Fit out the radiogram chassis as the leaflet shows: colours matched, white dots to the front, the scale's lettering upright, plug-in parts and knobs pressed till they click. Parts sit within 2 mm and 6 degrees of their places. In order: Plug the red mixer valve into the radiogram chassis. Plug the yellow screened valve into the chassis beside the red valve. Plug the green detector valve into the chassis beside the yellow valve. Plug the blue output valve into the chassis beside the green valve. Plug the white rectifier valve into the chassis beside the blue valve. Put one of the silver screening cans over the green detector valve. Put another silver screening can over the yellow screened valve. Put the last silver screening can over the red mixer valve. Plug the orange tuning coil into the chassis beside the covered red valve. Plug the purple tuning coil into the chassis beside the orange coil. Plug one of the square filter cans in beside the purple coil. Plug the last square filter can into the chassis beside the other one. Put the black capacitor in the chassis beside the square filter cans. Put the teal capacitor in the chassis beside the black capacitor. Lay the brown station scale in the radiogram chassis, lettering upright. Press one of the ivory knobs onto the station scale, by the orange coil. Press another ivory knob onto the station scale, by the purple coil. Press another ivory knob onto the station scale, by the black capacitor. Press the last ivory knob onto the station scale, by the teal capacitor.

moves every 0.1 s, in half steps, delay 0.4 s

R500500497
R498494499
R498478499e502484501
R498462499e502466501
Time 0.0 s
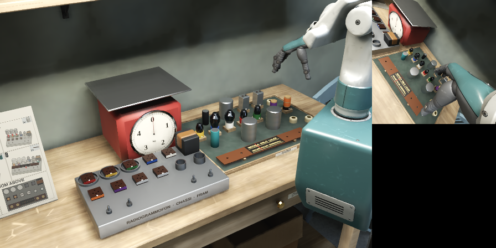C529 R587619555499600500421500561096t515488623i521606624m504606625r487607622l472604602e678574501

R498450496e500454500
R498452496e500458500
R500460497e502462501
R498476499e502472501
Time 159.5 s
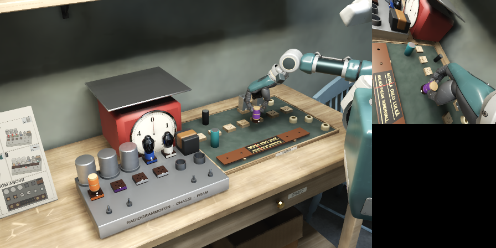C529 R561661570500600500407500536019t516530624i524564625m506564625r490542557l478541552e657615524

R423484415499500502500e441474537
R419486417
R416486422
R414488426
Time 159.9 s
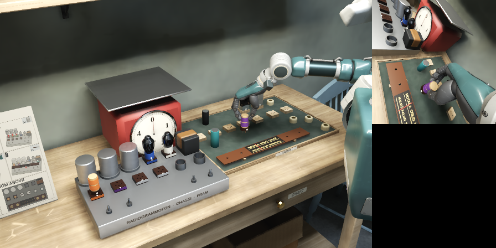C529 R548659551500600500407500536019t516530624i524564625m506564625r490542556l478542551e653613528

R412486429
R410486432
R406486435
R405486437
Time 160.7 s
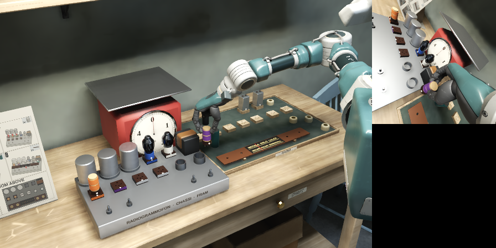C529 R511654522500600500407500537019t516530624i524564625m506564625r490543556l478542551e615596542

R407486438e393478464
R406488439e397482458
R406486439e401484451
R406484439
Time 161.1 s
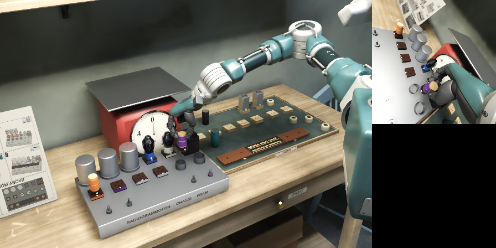C529 R491651510500600500407500537019t516530624i524564625m506564625r490543556l478542551e590588539

R406486439
R406486439
R407490440
R418516447e424516432
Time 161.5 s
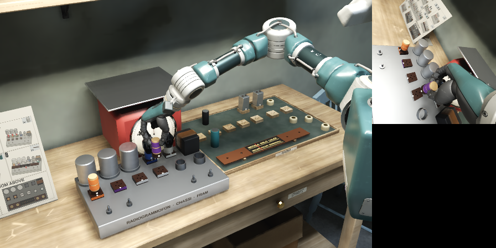C529 R472648498500600500407500537019t516530624i524564625m506564625r490543556l478542551e568583531

R435544457e435526438
R464558474
R487552490
R503532499
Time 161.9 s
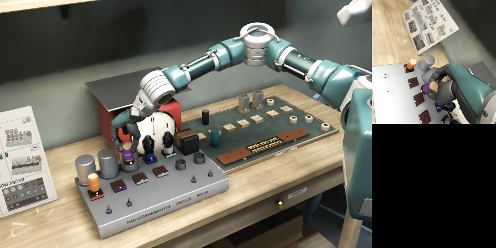C529 R452646486501600500407501537019t516530624i524564625m506564625r490543556l478542551e550583518

R504512500
hold
Rt500513497i498493498
hold
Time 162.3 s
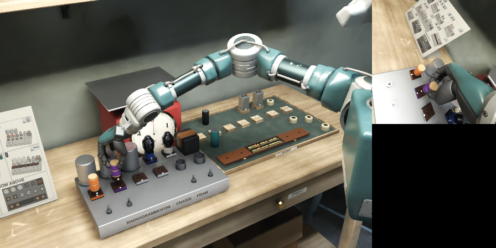C529 R445657482500600500407501537019t516530624i524564625m506564625r490543556l478542551e541588509

hold
hold
hold
R504498498
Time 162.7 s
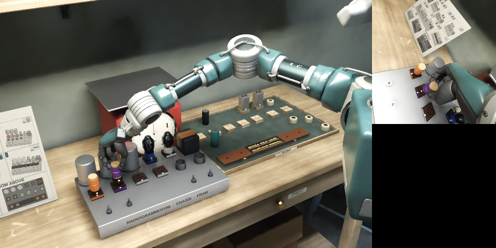C529 R445658482500600500407500537019t515530624i523564625m506563625r490543556l478542551e541589509

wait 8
R500506496
R501514494
R501518494
R502514497
R502508497
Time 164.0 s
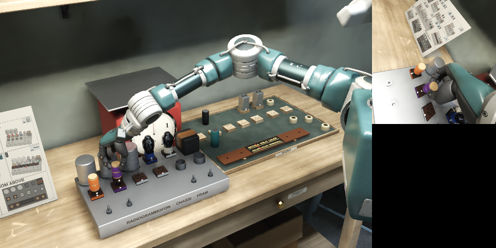C529 R446658482500600500407500537019t515530625i523564625m506563625r490543556l478542551e541589510

hold
hold
hold
R503504499t501521493i499490497m500489496r500500501l501500501
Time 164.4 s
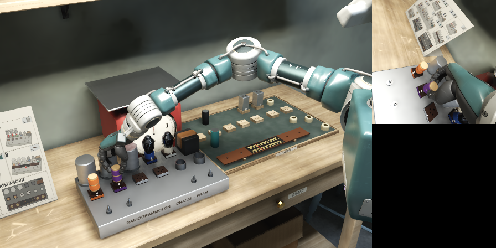C529 R445661481500600500407500537019t515530625i523564625m506563625r490543556l478542551e541591509

R503512499t502529488i498486495m500486493
R501516498m500485493
R501520498t502530488i498485495r500500499
R501526498l500500499
R504530498
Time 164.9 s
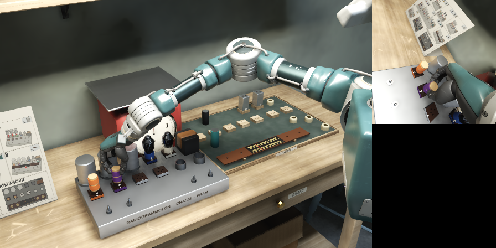C529 R445662481500600500407500537019t515530624i523564625m506563625r490543556l478542551e541591509

R504530498
R504528498t504531487i498487495m499486494
R504518498
R504510498
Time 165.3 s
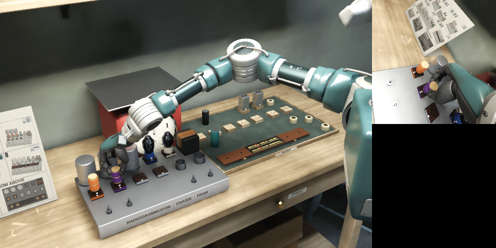C529 R445662481499600500407499537018t515530624i523563625m507563624r490543556l478542551e540592509

R501508498
hold
R504508498
hold
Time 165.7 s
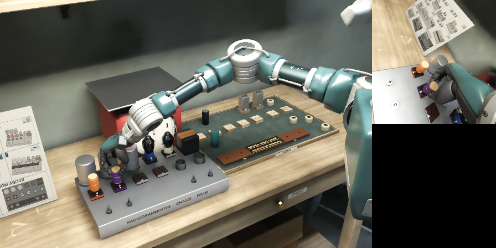C529 R445662481499600500407499537018t515531624i523563625m507563624r490543556l478542551e540593509

hold
R503500499
R503494499e498494499
Re498490496
R501494498
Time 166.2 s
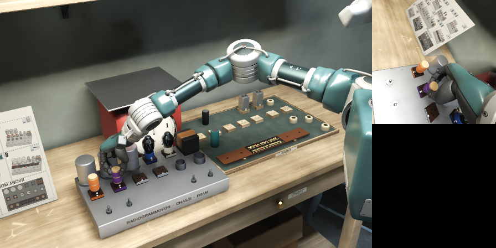C529 R445662481500600500407500537018t515531624i523563624m507563625r490543556l478542551e541593509

hold
hold
R501500498
R501504498t502524492i499489497m499489496
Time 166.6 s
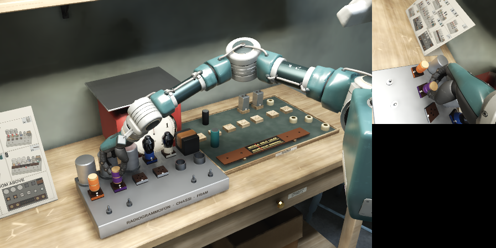C529 R445662481500600500407500537018t515531624i523563625m507563625r490543556l478542551e541591509

Rt500508498i500496499m500496499
Rt500499500i500501500m500501500
Rt500499500i499501500
Rt500499500i499502500m500502500
Rt500499500i500503500m500503500
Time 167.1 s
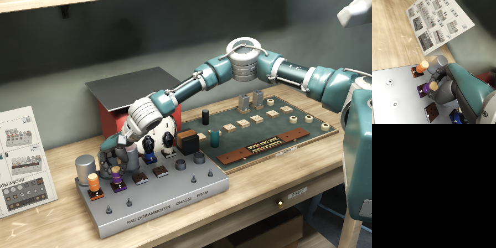C529 R445662481500600500407500537018t515530624i524564625m507563625r490543556l478542551e541591509

Rt500494500i500506500m500506500r500499502l500499501
Rt500490499i500509500m500508500r500497503
Rt500492499i500506500r500498506l500499504
Rt500497500m499504500r500499504
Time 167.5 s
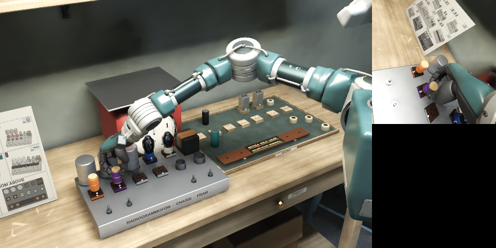C529 R445663482500600500407500537023t515527625i523566625m507565625r490543556l478542551e541591509

R502494497r500500503l501499506
R502468497r500501504l501500503
R506440501t500497500i500503500m500504500r500500504l500500503
R524422514502504501500i500504500l500500502
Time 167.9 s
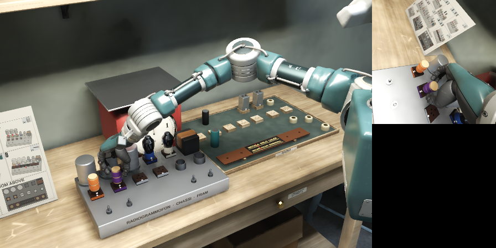C529 R445663482500600500407500537039t515519624i523574625m507573625r490540560l478540553e541591509

R547428530500506500500r500500502
R571454549500508500500e558472555
R585486560500512500500e570484562
R592506564501512498500l501499501e575492561
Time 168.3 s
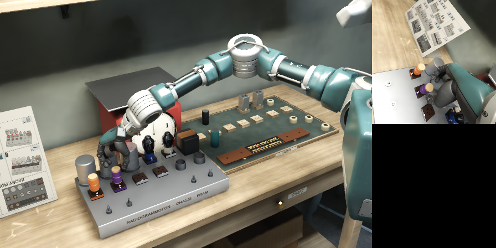C529 R446655482500600500407500537042t515518624i523575625m506576625r490540565l478540558e542589510

R592508564499512497500e579502559
R592506564499512497500e584502554
R592506564500512500500
R592506564500512500500
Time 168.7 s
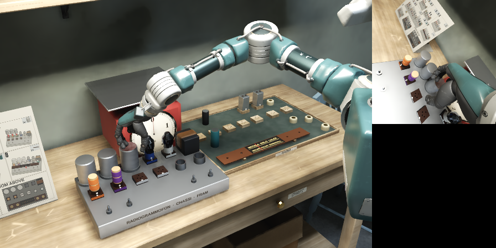C529 R460648493499600500410499543046t515516624i523578625m506578625r490540566l478540559e553583520

R592506564501512498500
R592506564499512497500
R590506563500512500500e599520529
R590506563500512500500
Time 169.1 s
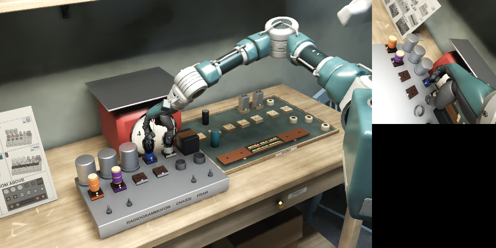C529 R479649507499600500414499551047t515516624i523578625m506578625r490540566l479539560e571583532

R590506563501512498500
R591506566501512498500
R590504568501512498500
R587504568500512500500
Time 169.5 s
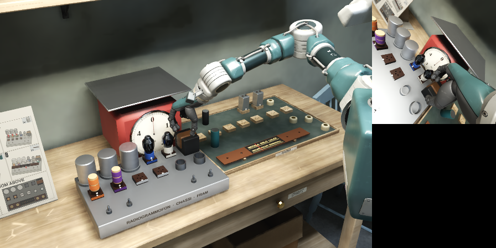C529 R498651520499600500419499558047t515516624i523578625m506578625r490540566l479539560e591587539

R584504571500512500500
R581506576500514500500
R575508582501516498500
R568508589501514498500
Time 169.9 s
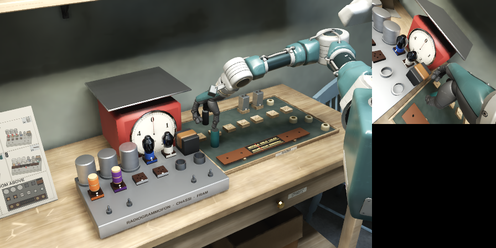C529 R516652535500600500424500565047t515516624i523578625m506578625r490540566l479539560e613595542

R561506592501512498500e557536478
R557506596502510501500
R548506599502510501500
R544506603501512498500
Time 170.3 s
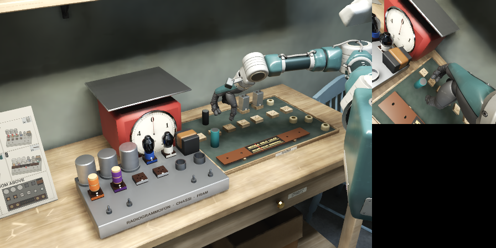C529 R532654551500600500430500572047t515516624i523578625m506578625r490540566l479539560e631603539

R537504606501512498500
R533506608503512499500
R532508607503512499500
R530504606502514501500e472492511
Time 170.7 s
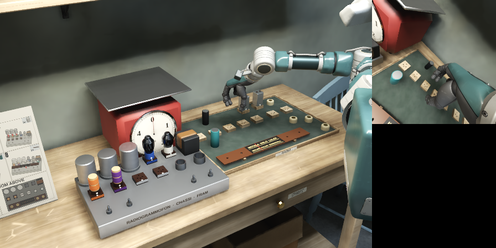C529 R543656571500600500436500577047t515516624i523578625m506578625r490540566l479539560e641609535

R531504604502514501500e470490512
R533504606503512499500e461484514
R531506600503510499500
R522512576503508499500
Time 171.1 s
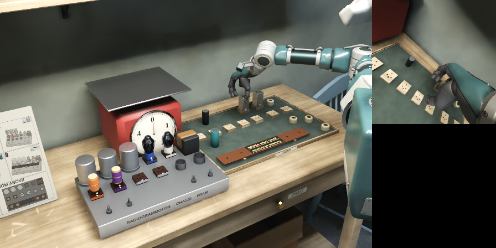C529 R550657593500600500443500582047t515516624i523578625m506578625r490540566l479539560e639607536

R515518546502506501500
R506512517
hold
hold
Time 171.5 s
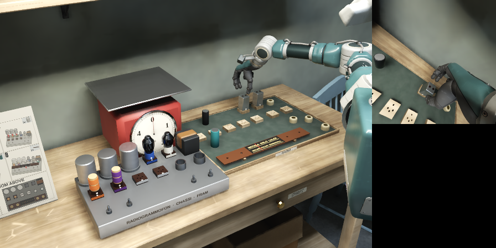C529 R556659615500600500449500586047t515516624i523578625m506578625r490540566l479539560e632604538

hold
hold
hold
R501498494
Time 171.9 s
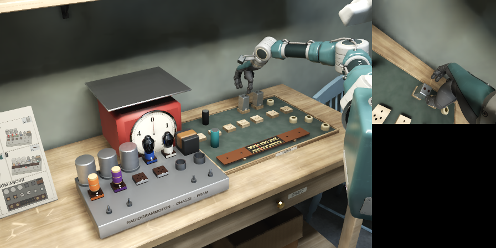C529 R557661619500600500451500587047t515516624i523578625m506578625r490540566l479539560e628602540

hold
R501498494
hold
hold
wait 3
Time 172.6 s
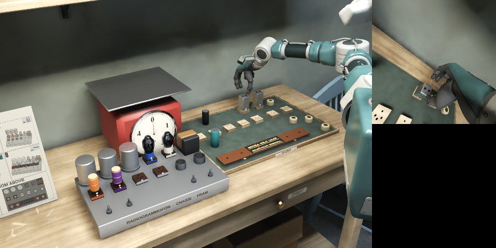C529 R557661619499600500451500587047t515516624i523578625m506578625r490540566l479539560e629602539

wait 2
R504514493
R506532490
R506540490
R504534493t500503500i500498500m500498500
R503526495t500505500i500496500m500496500
R503520495m500496500
R500510496t500504500i500496500m500496500
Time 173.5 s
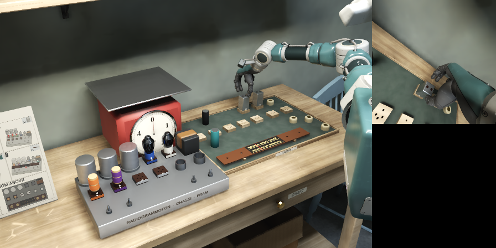C529 R557666618500600500451500587047t515516624i523578625m506578625r490540566l479539560e629602539

Rt500504500i500496500m500496500
Rm500496500
Rt500503500i500497500m500496500
Rt500504500i500497500m500496500
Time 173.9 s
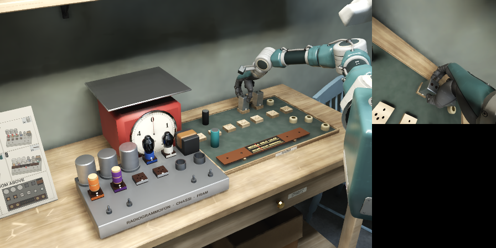C529 R557671618500600500451500587039t515520624i523574625m506574625r490540566l479539560e628602540

Rt500499500i500496500m500501500
Rt500502499i500501500m500499499
Rt500508499i500498500m500496499r500500498l500501498
Rt501515497i500496499m500494498r500500497l501500497
Ri499494499m500493498l501500497
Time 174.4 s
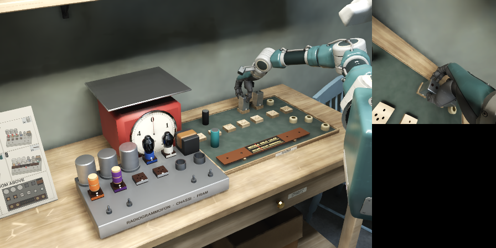C529 R557671618500600500451499587032t516523624i523570625m506570625r490540566l479539560e627602540

R503496495t501514497i499492499m500492498r500500497l501500497
Rr500500497
Rl500500498
Ri499493498r500500497l500500498
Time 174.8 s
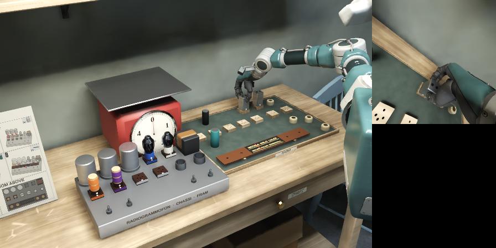C529 R557671618500600500451499587030t516525624i524570625m506570625r490540564l479539558e628602540

hold
Rr500501497l500501498
R503488495
R503470495
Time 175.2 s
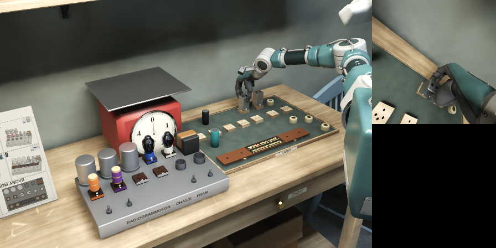C529 R557671618500600500451499587029t516525624i523569626m507569625r490540561l479539555e628602540

R497460473498500499500r499501498l500501499
R487464436
R482474405
R480480388
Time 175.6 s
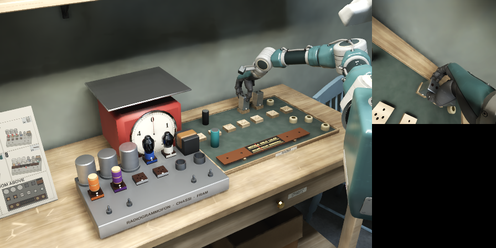C529 R557670618500600500451499587029t516525624i523569625m507569625r490541558l479540553e628602540

R479484383500500500500r500502499l500501499
R477484382
R477484382
R477484382
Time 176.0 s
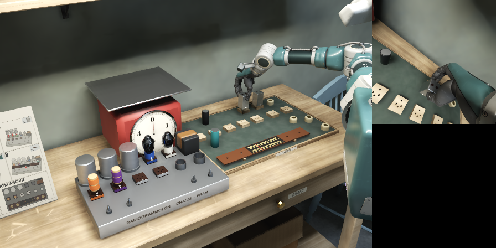C529 R555664605500600500451500587029t516525624i523569625m507569625r490542556l478541552e635605537

R477486382497500501500
R476484383
R472486383
R462484387
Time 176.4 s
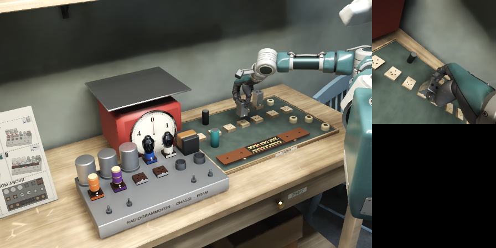C529 R551661582500600501451499587029t516525624i523569625m507569625r490543556l478542551e642607535

R453484391
R446484396
R435484401
R429484409
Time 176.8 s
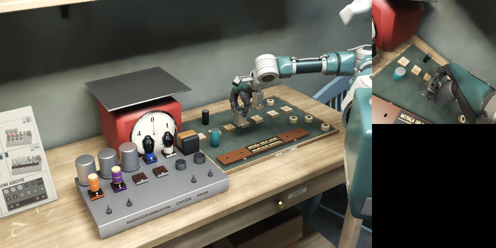C529 R545658559500600500452500587029t516525624i523569625m507569625r490543556l478542551e642606535

R420484415e388460517
R416484422e377458508
R409482430e377454499
R407486433
